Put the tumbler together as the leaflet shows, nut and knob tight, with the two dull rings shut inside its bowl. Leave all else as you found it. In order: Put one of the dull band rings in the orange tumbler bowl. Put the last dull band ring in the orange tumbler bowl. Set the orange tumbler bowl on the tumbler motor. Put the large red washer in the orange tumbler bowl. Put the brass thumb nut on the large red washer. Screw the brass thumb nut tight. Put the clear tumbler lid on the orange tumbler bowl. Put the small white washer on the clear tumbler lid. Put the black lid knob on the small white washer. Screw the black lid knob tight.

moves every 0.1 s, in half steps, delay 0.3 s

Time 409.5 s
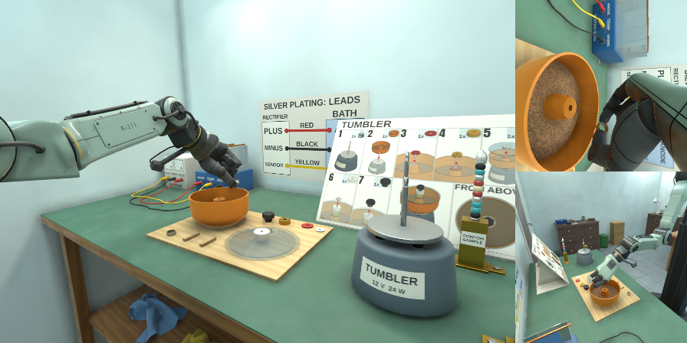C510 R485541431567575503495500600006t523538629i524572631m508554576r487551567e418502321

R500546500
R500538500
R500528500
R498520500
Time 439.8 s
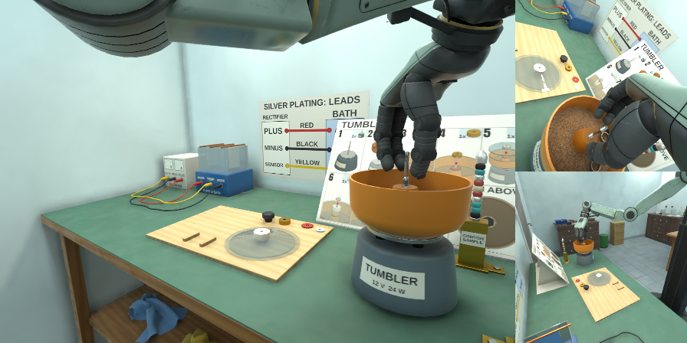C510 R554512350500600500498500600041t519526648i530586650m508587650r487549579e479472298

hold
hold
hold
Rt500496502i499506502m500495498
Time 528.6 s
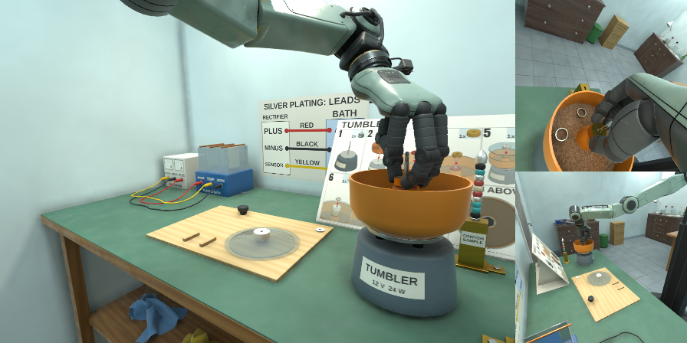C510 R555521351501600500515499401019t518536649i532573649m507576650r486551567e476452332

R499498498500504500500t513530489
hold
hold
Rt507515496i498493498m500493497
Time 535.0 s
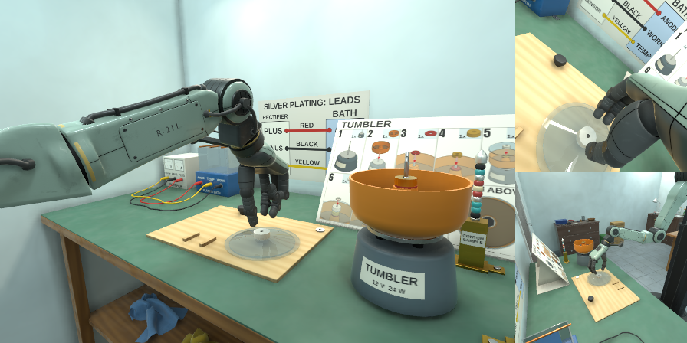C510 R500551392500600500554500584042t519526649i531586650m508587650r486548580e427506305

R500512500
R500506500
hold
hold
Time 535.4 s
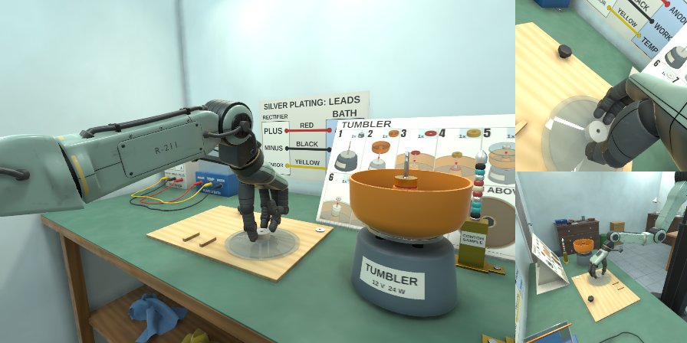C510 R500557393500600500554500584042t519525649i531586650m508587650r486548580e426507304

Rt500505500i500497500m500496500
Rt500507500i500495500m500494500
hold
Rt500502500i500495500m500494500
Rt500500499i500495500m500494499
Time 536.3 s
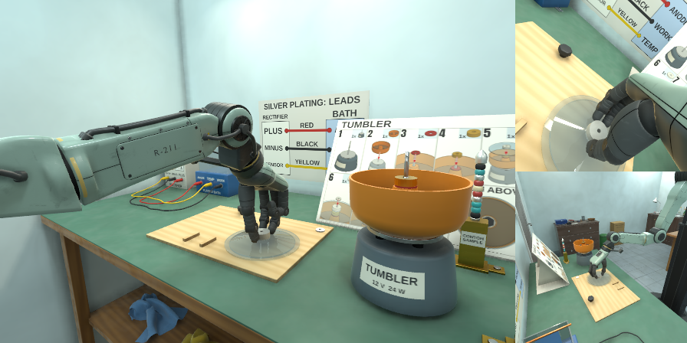C510 R500557393500600501554499584031t519529649i531579650m508579650r486548580e426507304

Rt501509499i499498499m500499499r500500498
Rt501514497i500494498m500497498r500500496
Rt501514497m500495498
R500498500t501514497i499494498m500494498r500500496
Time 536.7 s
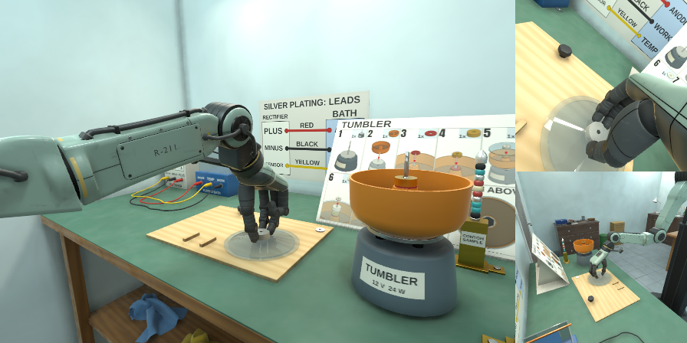C510 R500557393500600501554499584029t519529649i530577650m508577650r486548579e426507304

R500492500r500500497
R501484502r500500497
R501474502r500501497
R500466500
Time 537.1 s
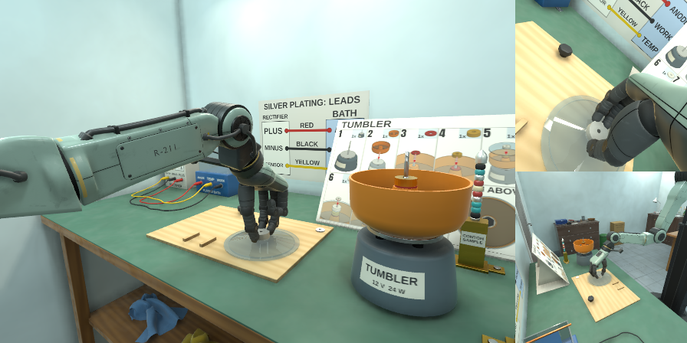C510 R500557392500600500554500584027t519530648i531577650m508577649r486549574e426507304

R500460500r500501497
R500464500
R500480500r500501497
hold
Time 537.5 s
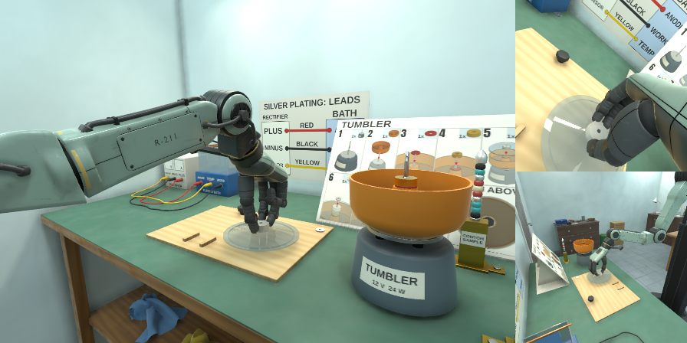C510 R500550393500600501554499584027t519530648i530577650m508577649r486550571e427506305

hold
Rr500501499
R507488496
R520460486500504500500
R533430475500508500500
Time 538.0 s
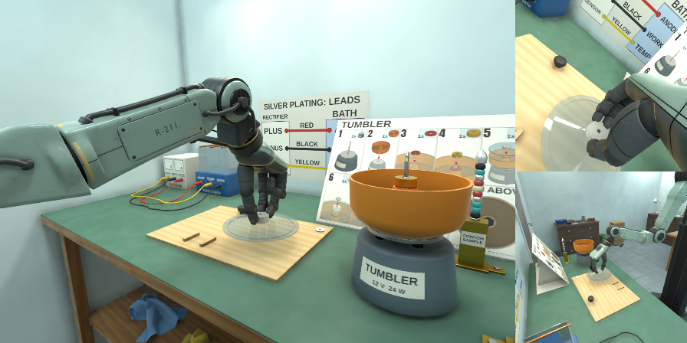C510 R500548393500600500554500584027t519530648i530577650m508577649r486551568e427506305

R543408465498512500500
R551394459498512500500
R555388458500512500500
R555388458500512500500
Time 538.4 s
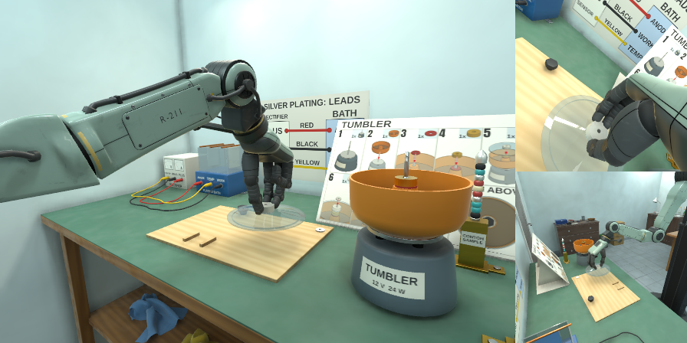C510 R505537389500600501558499582027t519530648i530577650m508577649r486551568e431504306

R558390454498510500500
R568400448498510500500
R580420439498510500500
R593442430498508500500
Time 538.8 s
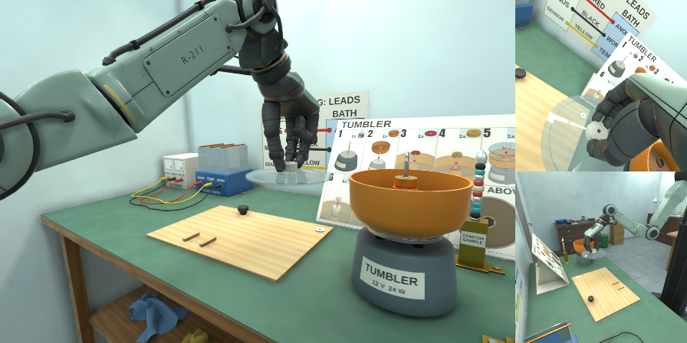C510 R517512379501600501565499576027t519530648i530577650m508577649r486551568e443498309

R599468423500508500500
R596486424500508500500
R586496432498506500500
R568502448499504498500
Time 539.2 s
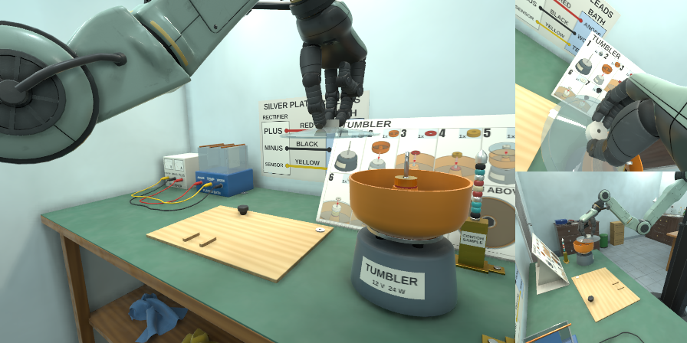C510 R536497365501600500570499572027t519530648i530577650m508577649r486551568e458490307

R540508470
R517510488
R505506495
hold
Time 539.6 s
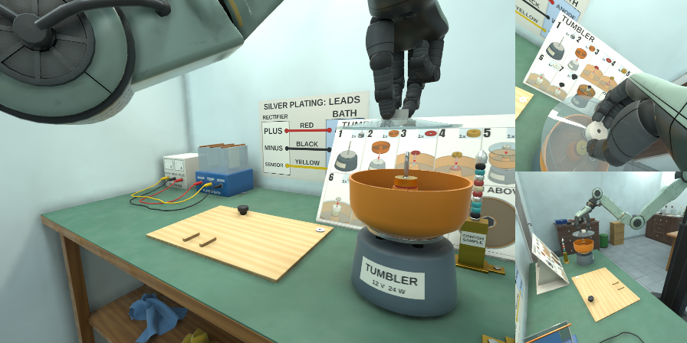C510 R553496351501600500573500569027t519530648i530577650m508577649r486551568e466485302

hold
hold
R500514500
R500526500
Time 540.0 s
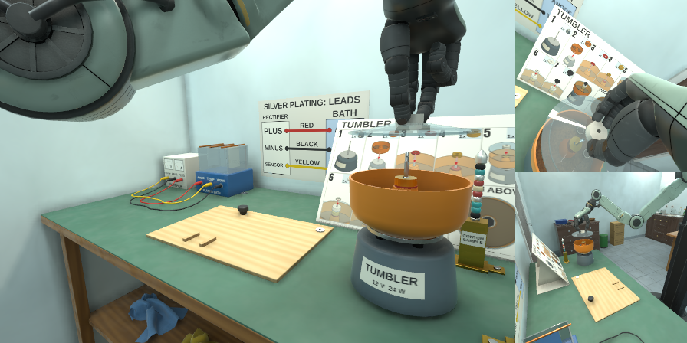C510 R554498350502600500573499569027t519530648i530577650m508577649r486551568e466485301

R500530500
R500528500
R500526500
R500520500
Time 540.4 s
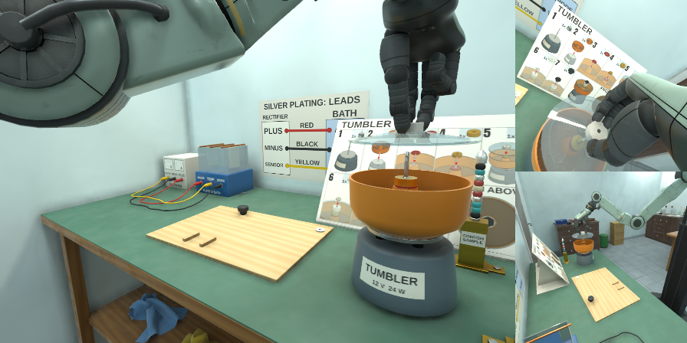C510 R555502350502600499573499569027t519530648i530577650m508577649r486551568e464487301

R500514502
R500512502
R498512500
R499510498
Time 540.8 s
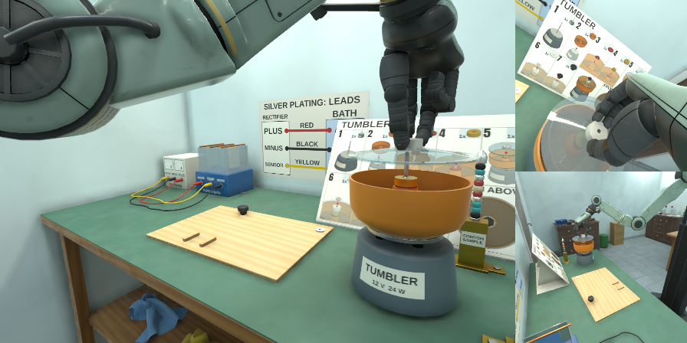C510 R555507351502600500573499569027t519530648i530577650m508577649r486551568e463488300

R500506500
hold
hold
hold
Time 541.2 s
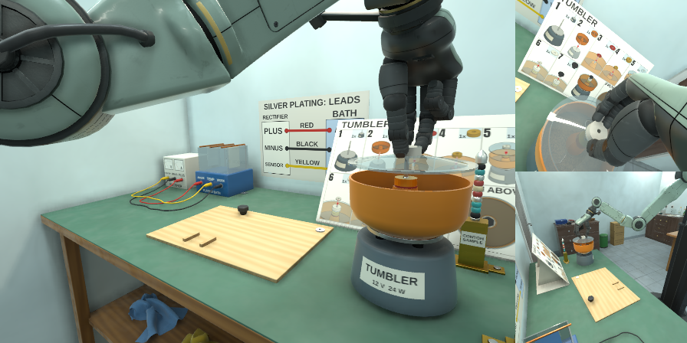C510 R555509351502600499573499569027t519530648i530577650m508577649r486551568e462489300

R500514500
R500526500
R500524500
R500514500
R500508500
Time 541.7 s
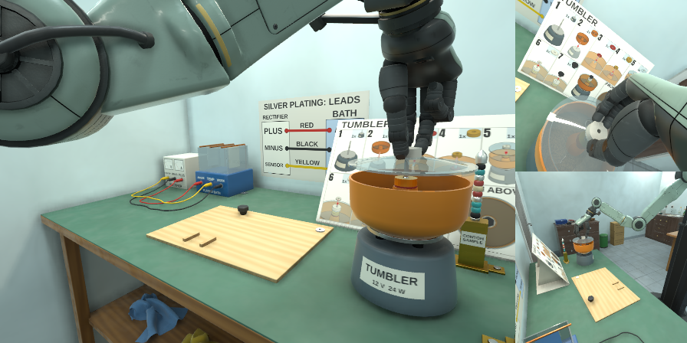C510 R555512351502600499573499569027t519530648i530577650m508577649r486551568e461490300

R500502500
hold
hold
Rt501507499i500497500m500497499
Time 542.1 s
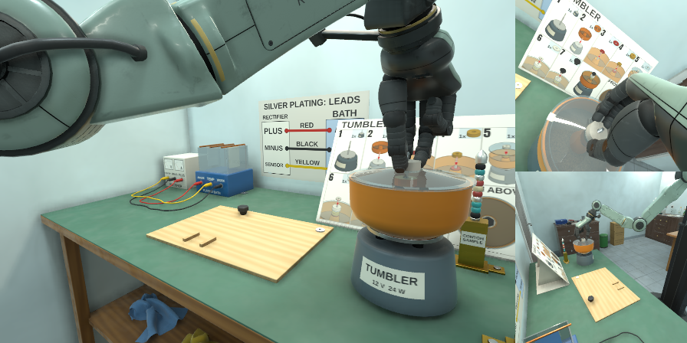C510 R555515351502600500573499569027t519530648i530576649m508577649r486551568e460490299

Rt500501500i500501500m500500501
Rt500499500m500501500
hold
R500502500t500499500i500501500m500501500
Rt500499500m500502500
Rt500495500i500505500m500506500r500500501
Rt500496500i500506500m500509500r500498505
Rt500498500i500506500m500508500r500499506
Rt500501500m500503500r500499506
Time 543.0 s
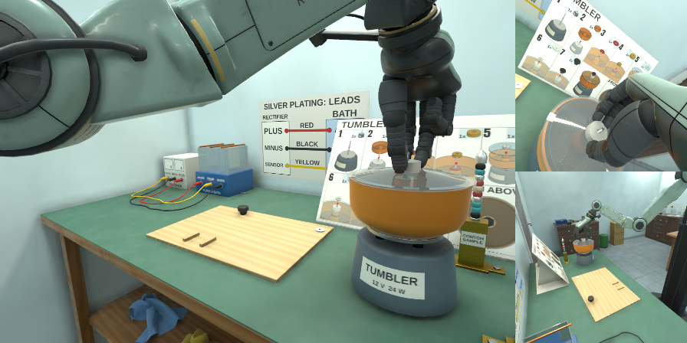C510 R555515351502600500573499569032t519528649i531579650m508579649r486551568e460490299

R500492500r500499506
R500476500t500502500r500499506
R500460500m500499500r500499504
R500448500
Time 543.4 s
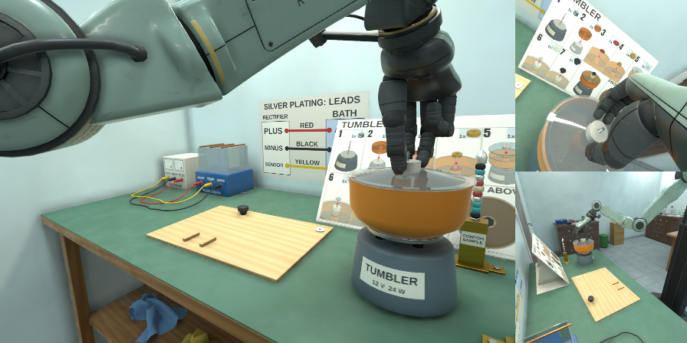C510 R555515351502600499573499569042t519525649i531585650m509587649r486550574e461490300

R500458500r500500501
R500480500r500500501
hold
hold
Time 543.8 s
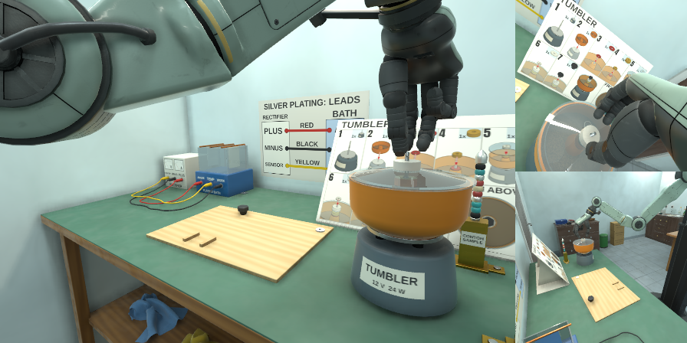C510 R555505351502600500573499569040t519527649i531585650m508586649r486549579e463488301

hold
Rt500499500i500502501m500499500
Rt500491502i498512503m499490496
Rt500477502i496524502m498474475
Rt501470500i492531499m499468452
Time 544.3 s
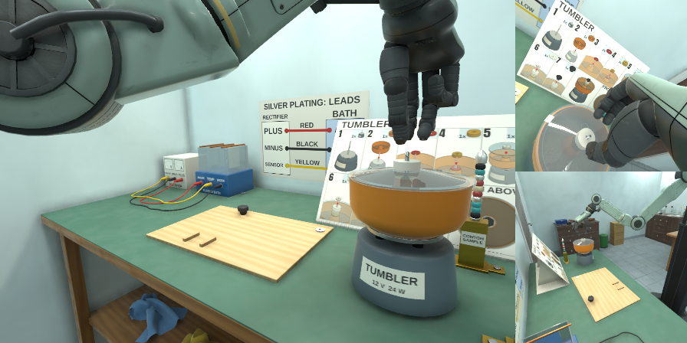C510 R555504351502600500573499569040t519527649i531586650m508586649r486549580e464487301

Rt501471497i492525497m500478452
Rt500480497i493516496m501492470
Rm501500486
Rt500496499m501500494
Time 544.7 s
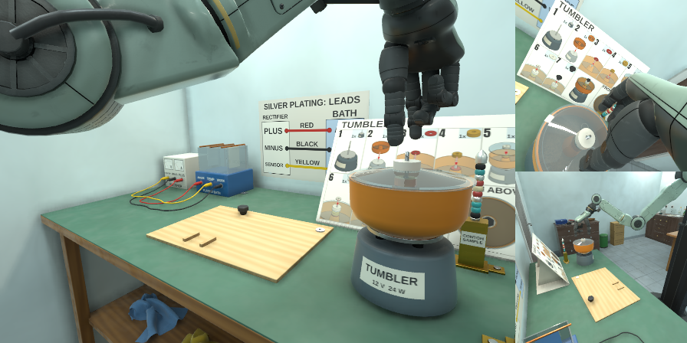C510 R555504351502600500573499569069t520498650i523618651m507553605r486549580e464487301

Rm500501496
hold
hold
hold
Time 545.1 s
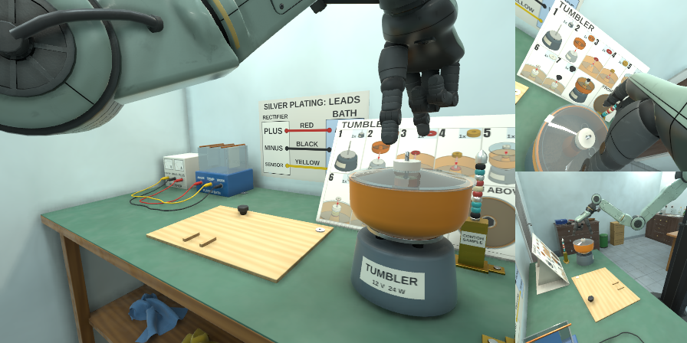C510 R555504351502600500573499569083t519487647i520625648m508553590r486549580e464487301

hold
R488500532t500508501i500491501
R477504569500496500500t500511501i500488501
R470520600500494500500t500513501i500487501
R464536615500492500500t500511500i500489500
R465560611500492500500t500511500i500489500
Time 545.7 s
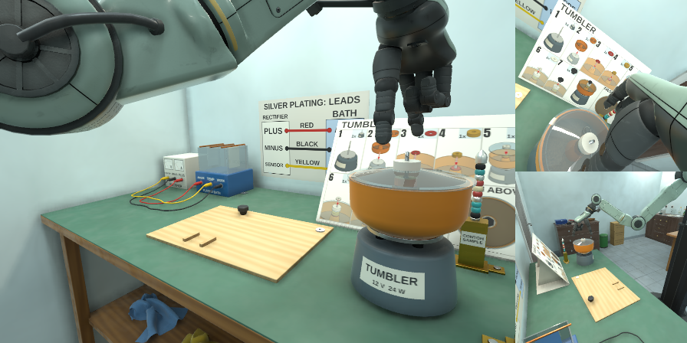C510 R552505358502600500572499570072t520494648i520616649m508553590r486549580e463487304

R468580601502492500500t500510499i500489495
R471598588502492500500t500510494i500489489
R475606578502492500500t501511487i501490485
R477608573502492500500t501511483i502491485
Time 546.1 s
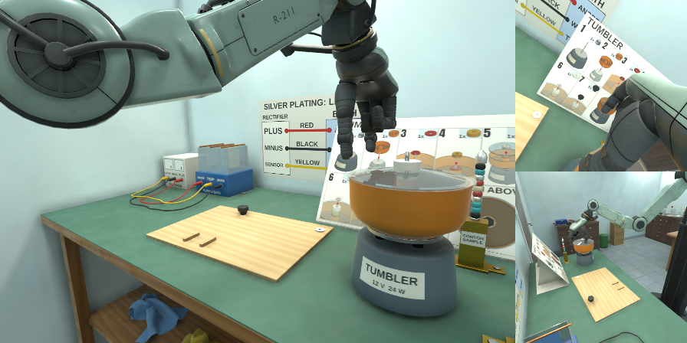C510 R545517382501600499567500574051t520507648i520602649m508553590r486549580e458487314

R478602567502492499500t501507487i502491491
R483582554502494499500t501506492i501491496
R489558536502496499500t501507497i501495500
R493534521t501510498i501495500
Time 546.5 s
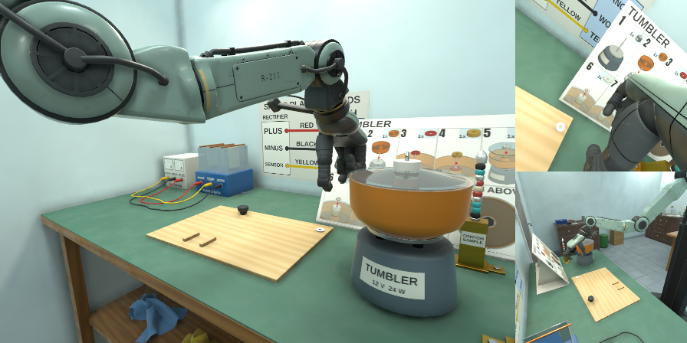C510 R540541398499600499563501578030t521521632i522588631m508553590r486549580e456485320

R496514507i501495500
Rt500506500
Rt500501500
Rt500501500
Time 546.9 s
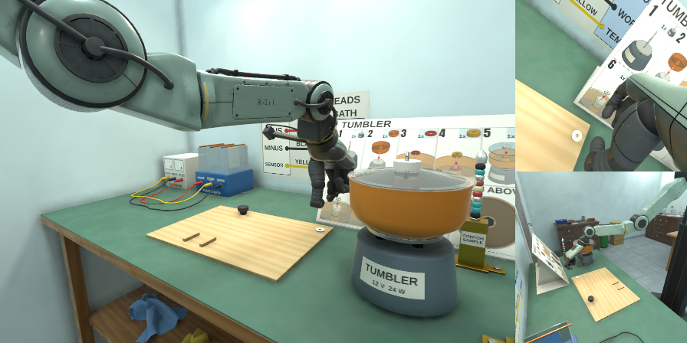C510 R538549404500600500561501579017t522531629i523581630m508553590r486549580e457482324

Rt500501500
R500502500t500500499i500498499m500500499r500500499
R495520503t500501500i499500500m501500500r500499500
R490540508
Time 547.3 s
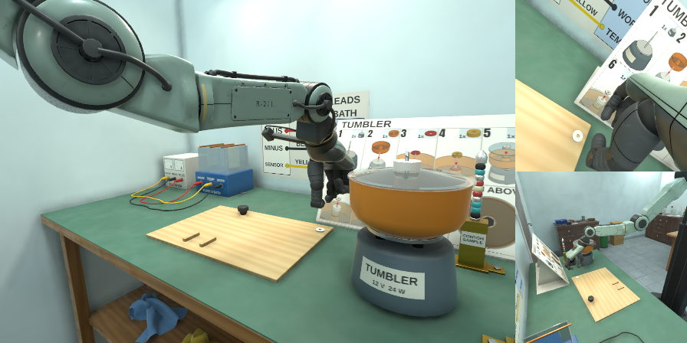C510 R538549404500600500561500579014t522533629i524579630m508553590r486549580e456482323

R489552510
R489554510
R492546506m499500500r500501500
R498534501
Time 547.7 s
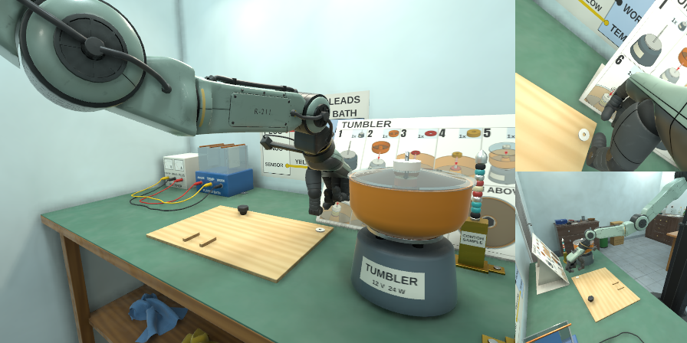C510 R536557405500600500561500579013t522534629i523579630m508553590r486548580e457481325

R500524498
R500516498
R500510500
hold
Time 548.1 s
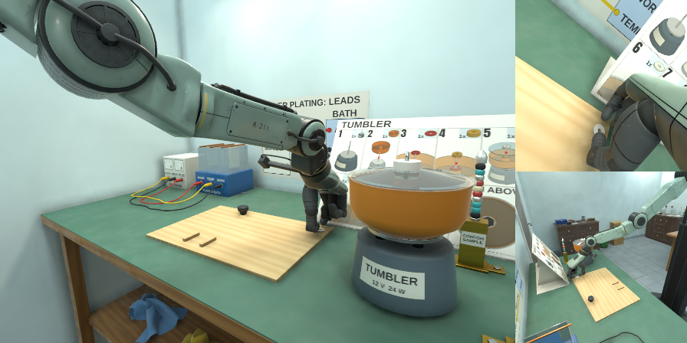C510 R535565406500600500561500579012t522534629i523579630m508553590r486549580e459477328

hold
Rt500501500i500500501
Rt500504500i500496501
hold
Rt500504500i500496501
Ri500495501
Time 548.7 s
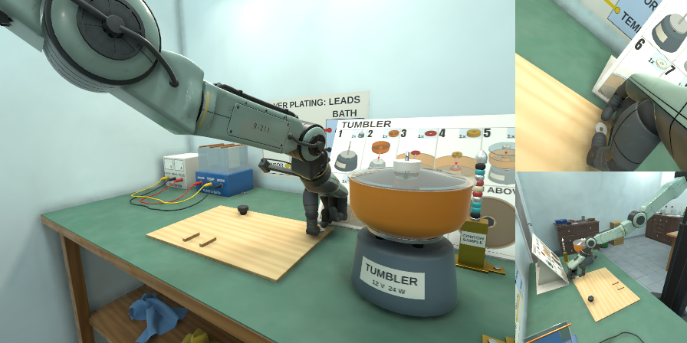C510 R536566406500600500561500579012t522534629i523578630m508553590r486549580e460476328

hold
Rt500502500i501495500
Rt500498499i500499499
Rt500501498i500498498m500500497r500500497
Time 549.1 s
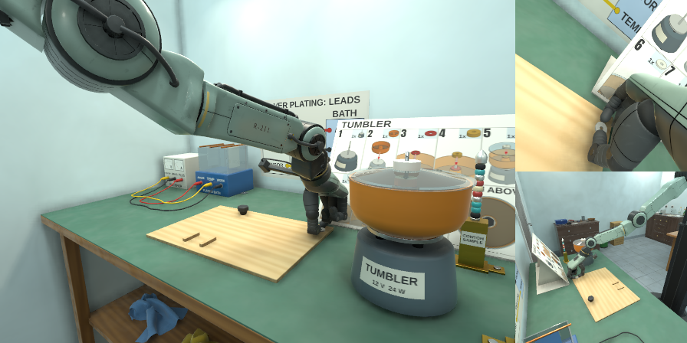C510 R536566406500600500561499579005t522539629i524573630m508552590r486549580e460476328

Rm500500496r500500496
R499502498i500498500
R499496498m500500496r500500497
R498490500t500503500i500497500m500500496r500500497
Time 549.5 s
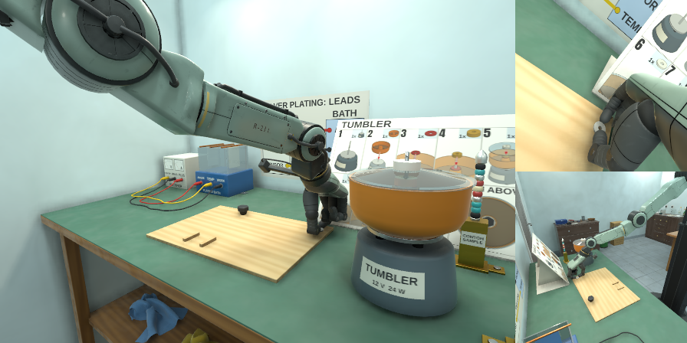C510 R536566406500600500561500579006t522538628i524572629m508553587r486549577e460476328

R500480500r500500497
R500472500m500500496r500501497
R500464500m500500498
R500462500t501502499
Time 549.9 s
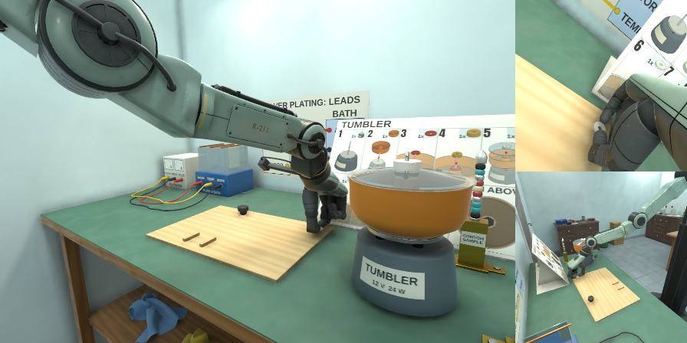C510 R535564406500600500561500579005t522538629i524572631m508553582r487549574e458479327

R500472500m500500501r500500501
hold
hold
hold
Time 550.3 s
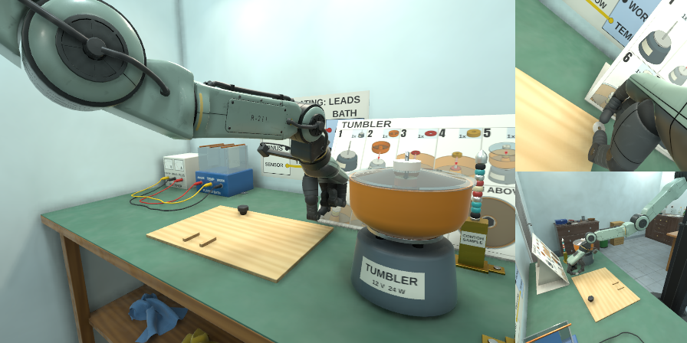C510 R535556406500600500561500579005t522538629i524571631m508553581r486550572e456482325

R508470485500502500500
R512438468502506500500
R515418454502508500500
R518408449500508502500
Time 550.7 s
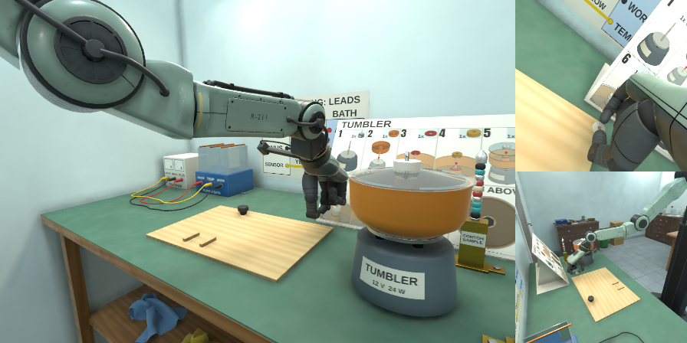C510 R536554405500600500562500579005t523538629i524571631m508553581r486550573e455483324

R523398440500510502500
R526394432500510502500t500504499i501497499
R530402419500510502500i501496499r500500499
R535412406500510502500t500504498m500500499r500501498
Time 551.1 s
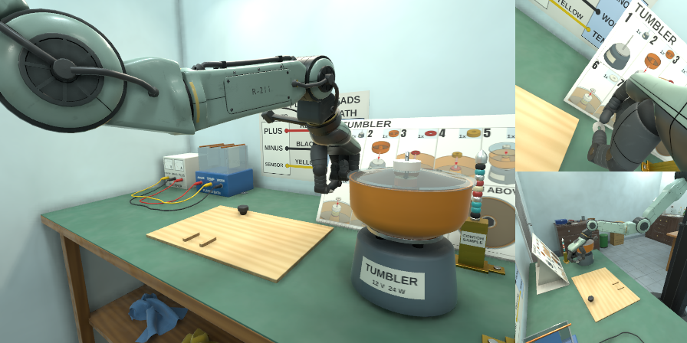C510 R540534393500600502567499574005t523538629i524571631m508553581r486550573e454488317

R538426394499508504500
R541440388499506504500i500496498m500501498
R541454390500506502500r500500499
R536462402500504502500
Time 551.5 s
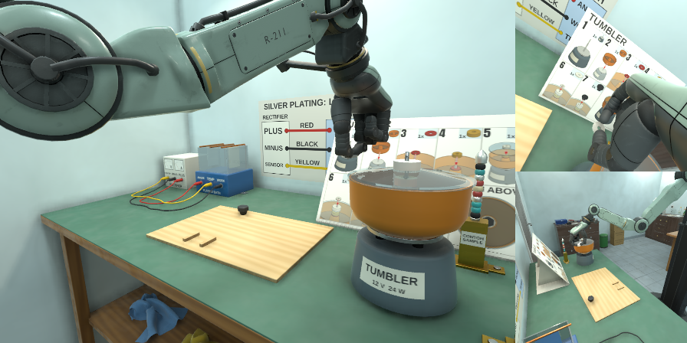C510 R547514373500600502572498569005t523538629i524571631m508553581r486550571e458488309

R525476428500502502500
R517494457
R509504481t500503499
R503504495498502500500i501497498m500499501r500500501
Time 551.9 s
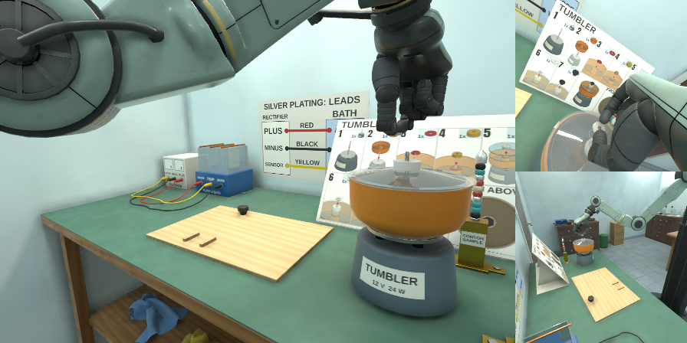C510 R555506352499600503574499567005t522538629i524571631m508554579r486550570e464487301

hold
Rm500499502r500499502
hold
hold
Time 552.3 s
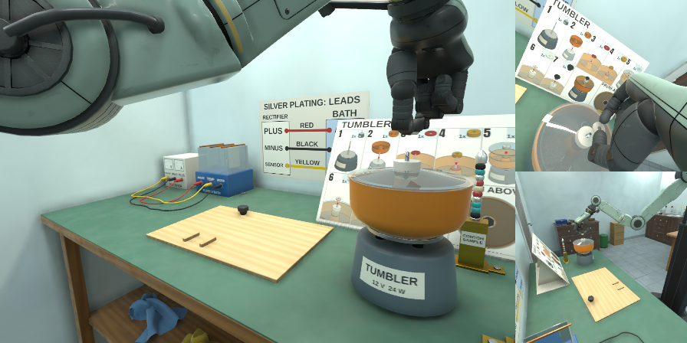C510 R556507350499600502575499566005t522538629i524571631m508553580r486550571e464487300

R500516500502498500500
R498530500
R498528500502500500500
R500520500
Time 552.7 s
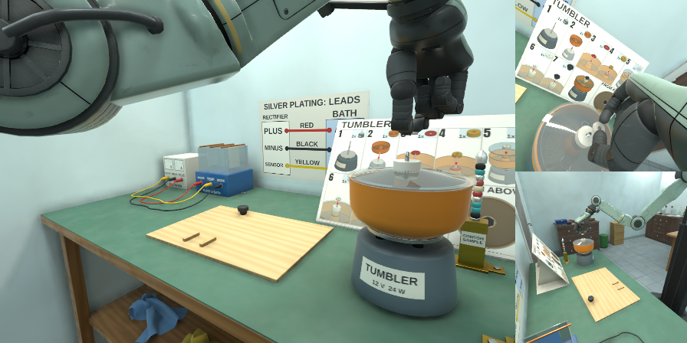C510 R556508350499600503575499567005t522538629i524571631m508552581r486549572e464488299

R500516500
R500514500
R500508500
hold
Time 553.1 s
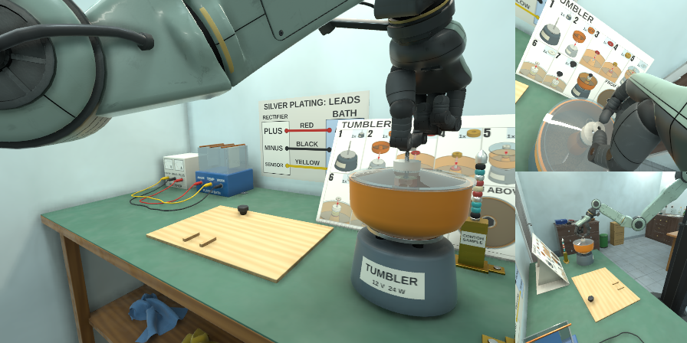C510 R556513350499600504575499567005t522538629i524571631m508552581r486549572e462489299

hold
R500506500
R500512500
R500510500
hold
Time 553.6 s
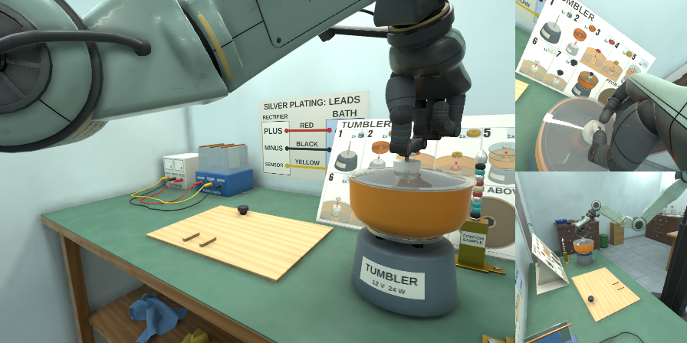C510 R556514350499600504575498567005t522538629i524571631m508552581r486549572e461490298

hold
hold
Rt500501499i500498499
Rt500499500i500499500
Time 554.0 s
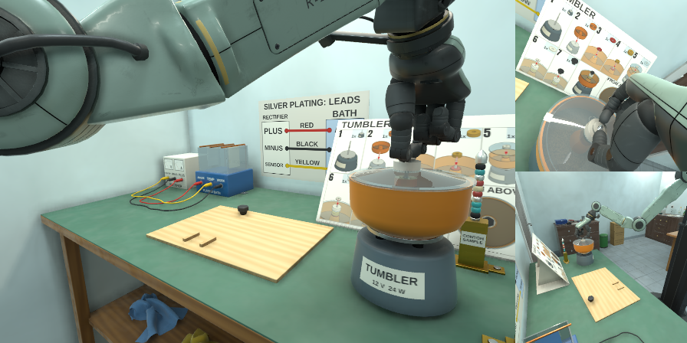C510 R556516350499600504575499567005t522538629i524571631m508552581r486549572e461490298

Ri500501500
Rt500499500
Rt500498500i500503500m500500501r500500501
Rt500496500i499507500m500500504r500499504
Rt500497500i499506500m500500506r500499505
Rt500499500m500500506r500499505
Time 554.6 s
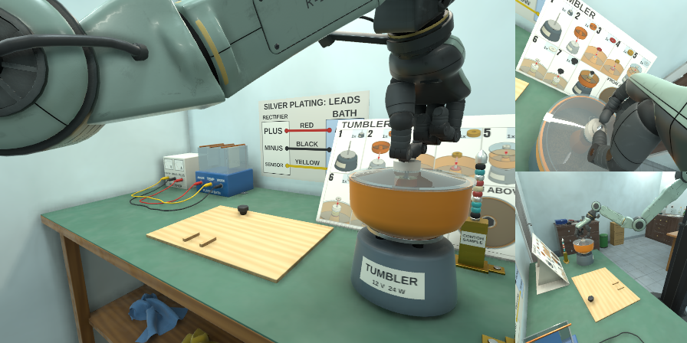C510 R556516350499600504575499567007t522537629i524572631m508552581r486549573e461490298

Rm500500504
Rr500500502
R500496500m500500501
R500486500r500500501
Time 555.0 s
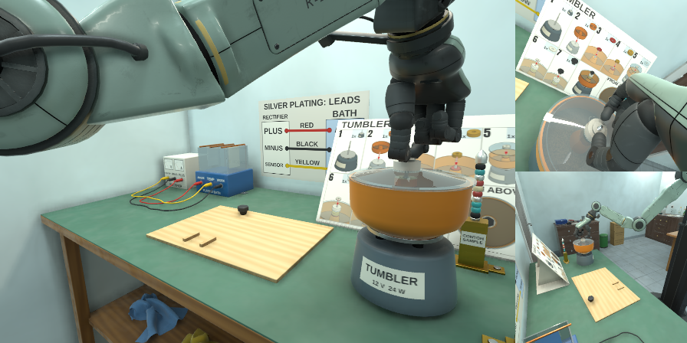C510 R556516350499600504575499567012t522534629i523578631m508552588r487548578e461490298

R500472500m500500501
R500460500
R498458500
R498460500
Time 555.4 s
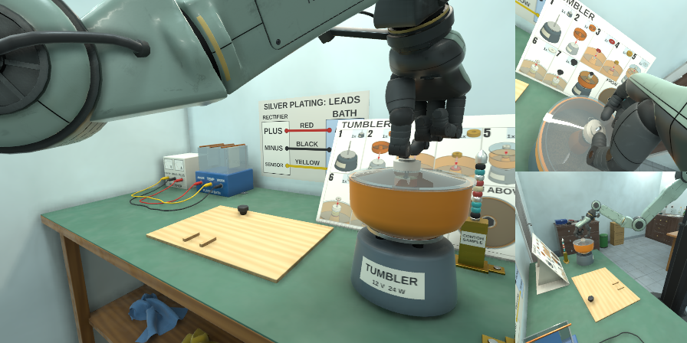C510 R556513350499600504575498567012t522534629i523578631m508552589r487548579e462489299

R500470500
hold
hold
R500500500
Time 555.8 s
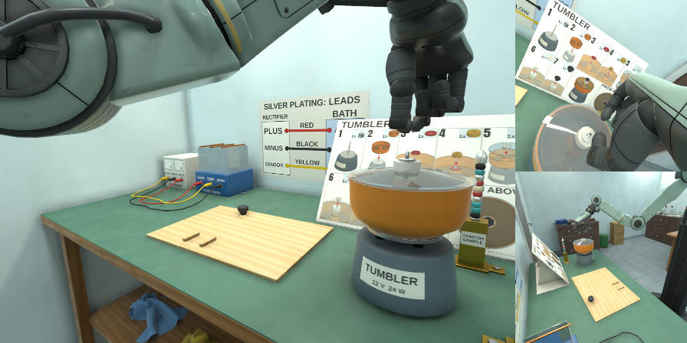C510 R556504350499600504575498566012t522534629i523578631m508552590r487548579e464487299

hold
Rt500499501i500501502m500500501
Rt501493509i499511512m499501511
Rt501477519i500527519m498516539
Rt500462518i505540515m499551556
Rt497462509i505531506m501568546
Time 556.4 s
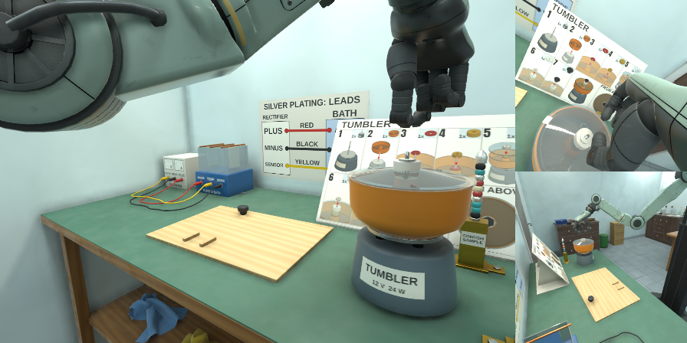C510 R556504350499600504575498567013t522534629i523579632m508552590r487548579e465487299

Rt498476501i507515500m502551520
Rt498490499i504507499m502526502
Rt499496499m501512500
hold
